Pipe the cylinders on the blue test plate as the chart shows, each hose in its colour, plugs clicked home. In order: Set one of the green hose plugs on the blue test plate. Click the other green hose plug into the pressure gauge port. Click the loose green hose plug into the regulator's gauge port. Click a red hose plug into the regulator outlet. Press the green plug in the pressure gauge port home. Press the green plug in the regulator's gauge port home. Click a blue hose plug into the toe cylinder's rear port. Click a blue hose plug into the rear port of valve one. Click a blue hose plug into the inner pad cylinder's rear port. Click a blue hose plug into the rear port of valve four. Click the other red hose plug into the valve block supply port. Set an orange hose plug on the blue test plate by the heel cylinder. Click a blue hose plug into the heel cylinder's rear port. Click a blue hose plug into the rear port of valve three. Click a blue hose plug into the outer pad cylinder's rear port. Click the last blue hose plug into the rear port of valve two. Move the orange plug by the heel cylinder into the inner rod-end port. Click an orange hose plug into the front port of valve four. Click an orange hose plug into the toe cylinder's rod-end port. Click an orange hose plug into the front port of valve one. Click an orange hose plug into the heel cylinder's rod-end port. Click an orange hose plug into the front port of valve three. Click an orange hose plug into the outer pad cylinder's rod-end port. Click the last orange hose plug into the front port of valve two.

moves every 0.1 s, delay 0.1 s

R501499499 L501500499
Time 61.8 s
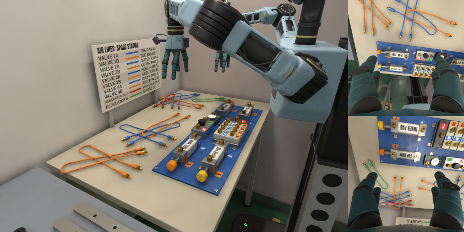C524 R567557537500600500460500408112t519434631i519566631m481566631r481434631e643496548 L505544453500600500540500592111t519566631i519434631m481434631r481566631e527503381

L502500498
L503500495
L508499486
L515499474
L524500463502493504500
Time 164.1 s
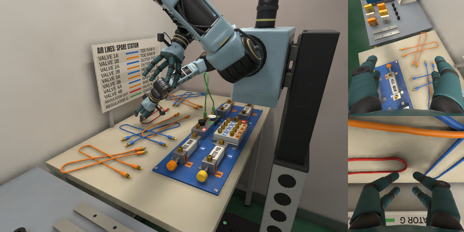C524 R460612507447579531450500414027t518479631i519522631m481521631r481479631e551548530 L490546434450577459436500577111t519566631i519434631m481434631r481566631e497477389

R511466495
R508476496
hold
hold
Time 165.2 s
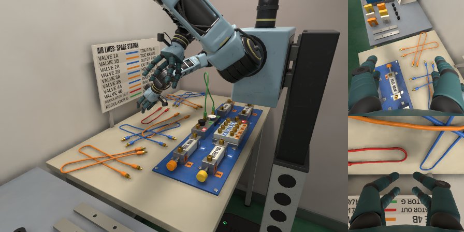C524 R463601505447579531450500414027t518479631i519522631m481521631r481479631e552543535 L490546434450577459436500577111t519566631i519434631m481434631r481566631e497477389

R501469500499500499500
R499452502496500492500
R498439503492501485500
R497437503488500479500
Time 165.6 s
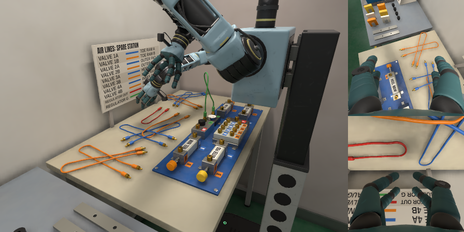C524 R463592506448580530450500414027t518479631i519522631m481521631r481479631e552539536 L490546434450577459436500577111t519566631i519434631m481434631r481566631e497477389

R497442501486500477500
R498456500488500481500
R499469499492500487500
R500482499496500493500
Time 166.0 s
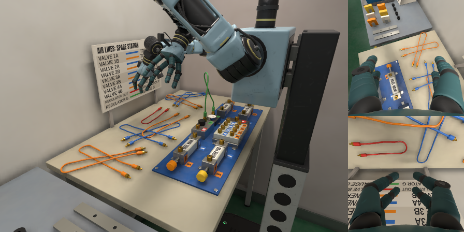C524 R462573506469593519449500414027t518479631i519522631m481521631r481479631e547529531 L490546435450577459436500577111t519566631i519434631m481434631r481566631e497477389

hold
hold
hold
hold
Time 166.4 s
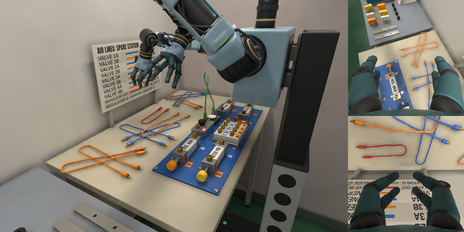C524 R462569506475596515449500414027t518479631i519522631m481521631r481479631e546527529 L490546434450577459436500577111t519566631i519434631m481434631r481566631e497477389

B500500501
B499500508
B496501520
B493502535
B490502548
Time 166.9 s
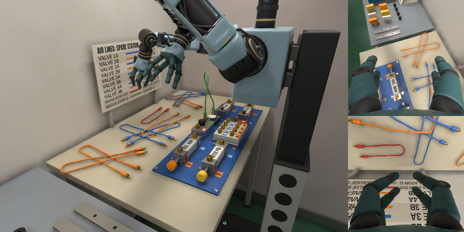C524 R461569503474596514452500412027t518479631i519522631m481521631r481479631e544527527 L491546432452577458434500575111t519566631i519434631m481434631r481566631e498477386

B488502559
B487503567
B486503572
B485503574
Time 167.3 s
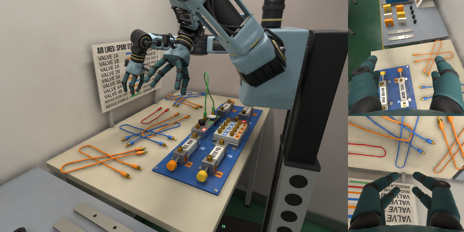C524 R455569476472596510467500406027t518479631i519522631m481521631r481479631e533527515 L497546411459577450423500563111t519566631i519434631m481434631r481566631e512477368

B486503572
B487502567
B488502560
B490502549
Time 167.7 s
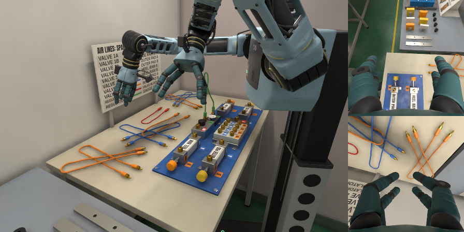C524 R454569442471596504488501401027t518479631i519522631m481521631r481479631e522527497 L508546388471577443411500545111t519566631i519434631m481434631r481566631e532477349

B493502536
B496501522
hold
hold
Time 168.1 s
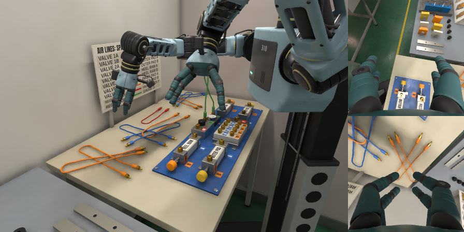C524 R457569424470596501499501400027t518479631i519522631m481521631r481479631e518527486 L517546376477577440406500535111t519566631i519434631m481434631r481566631e545477341

hold
hold
hold
hold
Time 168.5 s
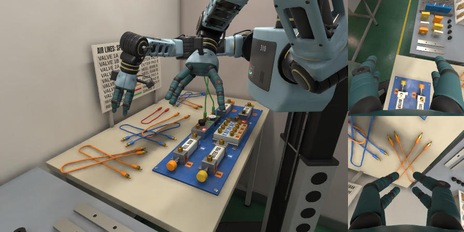C524 R456569425471596500499500400027t518479631i519522631m481521631r481479631e517527486 L517546377478577440406500535111t519566631i519434631m481434631r481566631e545477340

hold
hold
R503496503500497500500
R507492505500492500500
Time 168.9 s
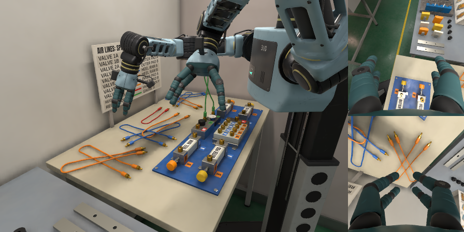C524 R457569425470596501499500400027t518479631i519522631m481521631r481479631e517527486 L517546377478577440406500535111t519566631i519434631m481434631r481566631e545477340

R513484508501484499500
R518479512501475498500
R524476515502466498500
R528477519503460497500
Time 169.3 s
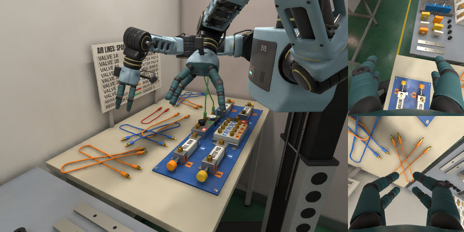C524 R460565426471596497514501401027t518479631i519522631m481521631r481479631e518526491 L517546377478577440406500535111t519566631i519434631m481434631r481566631e545477340

R531479520503456497500
R532482521504454497500
R533485520504453498500
R534488520504453498500
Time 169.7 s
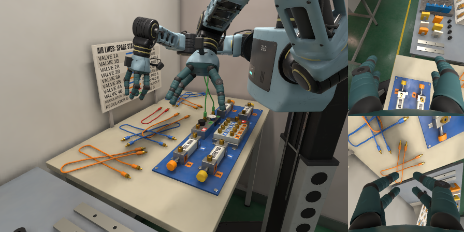C524 R469558432477597487558503419027t518479631i519522631m481521631r481479631e519524503 L517546377478577440406500535111t519566631i519434631m481434631r481566631e545477340

R534489520504453499500
R534491520504452499500
R533491521504452500500
R533492522504452500500
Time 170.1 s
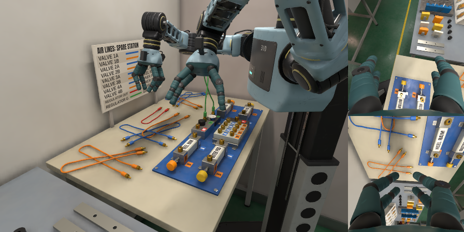C524 R480554439486597482591506460027t518479631i519522631m481521631r481479631e522525512 L517546377478577440406500535111t519566631i519434631m481434631r481566631e545477340

R533492522504452501500
R534493523504452501500
R534493523504452502500
R533493524503452502500e513496522
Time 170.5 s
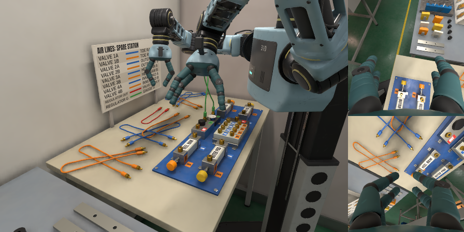C524 R491552446494598481599508513027t518479631i519522631m481521631r481479631e526525520 L517546377478577440406500535111t519566631i519434631m481434631r481566631e545477340

R532493525503452503500e516491523
R532493526502452503500
R531493527502452503500
R531492527501452503500e519493522
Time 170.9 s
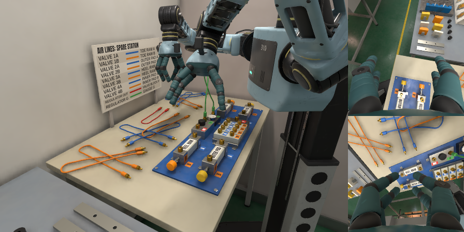C524 R501550454500599483577511563027t518479631i519522631m481521631r481479631e531523528 L517546377478577440406500535111t519566631i519434631m481434631r481566631e545477340

R530492528501452503500e521492523
R530493529500452503500
R529493530500452503500
R529492530499452503500
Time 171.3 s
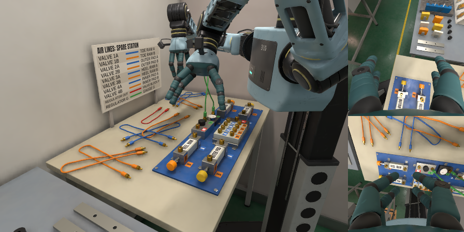C524 R511547463504599485533513593027t518479631i519522631m481521631r481479631e538521536 L517546377478577440406500535111t519566631i519434631m481434631r481566631e545477340

R528492531499452503500
R528492532498453502500
R528492532498453502500
R528491533498453501500
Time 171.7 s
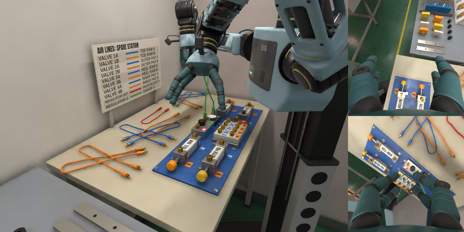C524 R520545473508599487480514597027t518479631i519522631m481521631r481479631e547523543 L517546377478577440406500535111t519566631i519434631m481434631r481566631e545477340

R529490534497453501500
R530490535497454500500
R532490534498460500500
R532490532498468500500e543493515
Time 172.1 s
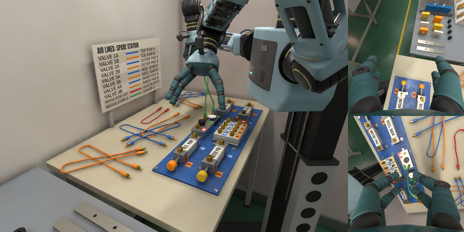C524 R529542485512599489433516573027t518479631i519522631m481521631r481479631e557523549 L517546377478577440406500535111t519566631i519434631m481434631r481566631e545477340

R528491526499480499500e540491512
R522493519e533491508
R514495511500496499500
hold
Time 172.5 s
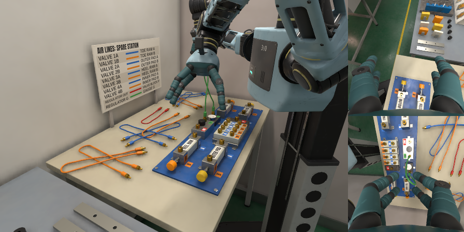C524 R538539494514599491416517551027t518479631i519522631m481521631r481479631e571520553 L517546377478577440406500535111t519566631i519434631m481434631r481566631e545477340

R503499501
hold
hold
hold
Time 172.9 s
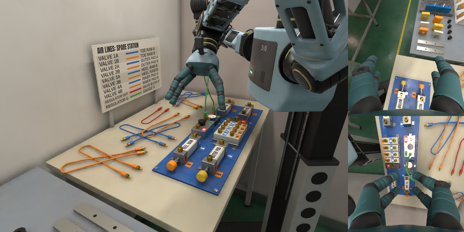C524 R540539496515598491415518550027t518479631i519522631m481521631r481479631e573520554 L517546377478577440406500535111t519566631i519434631m481434631r481566631e545477341

hold
hold
R501499498
hold
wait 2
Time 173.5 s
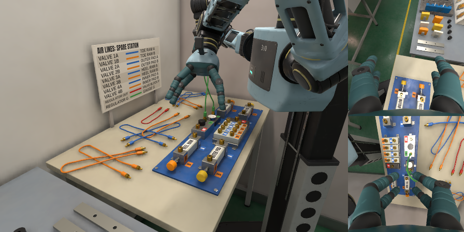C524 R540539495515598491415518550027t518479631i519522631m481521631r481479631e573520554 L517546377478577440406500535111t519566631i519434631m481434631r481566631e545477341

R502502501500499500500
R503505504500498500500
R503510509500495501500
R504514513499492501500
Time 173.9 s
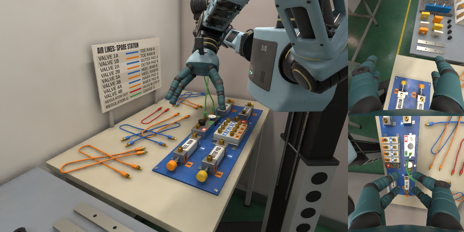C524 R540540496515598491414518549027t518479631i519522631m481521631r481479631e574520554 L517546377478577440406500535111t519566631i519434631m481434631r481566631e545477341

R504518517499488502500
R504521519498486502500
R504524519498485502500
R504525517498485501500
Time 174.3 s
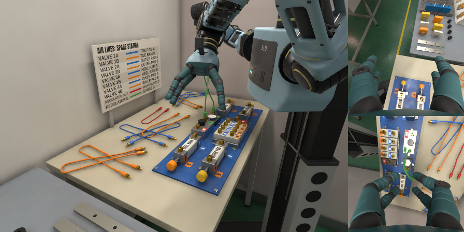C524 R541546502515598491409517537027t518479631i519522631m481521631r481479631e583521555 L517546377478577440406500535111t519566631i519434631m481434631r481566631e545477340

R504523512499487501500
R504519507499490501500
R503514502500494501500
R502509500500496501500
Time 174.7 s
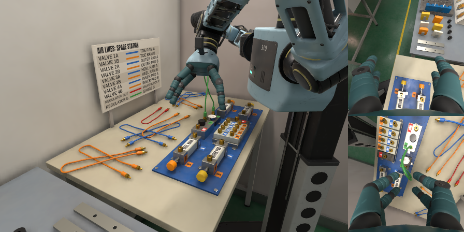C524 R542554506515598491404517523027t518479631i519522631m481521631r481479631e592521555 L517546377478577440406500535111t519566631i519434631m481434631r481566631e545477340

hold
hold
R501500499500500500500
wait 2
Rt500504500i500495500m500495500r500505500
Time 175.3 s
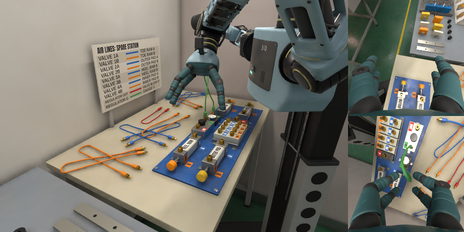C524 R542555506515599491404516521027t518479631i519522631m481521631r481479631e593521555 L517546377478577440406500535111t519566631i519434631m481434631r481566631e545477341

hold
Rt500504500m500495500r500505500
Rt500504500i500495500m500495500r500505500
Rt500504500i500495500m500495500r500505500
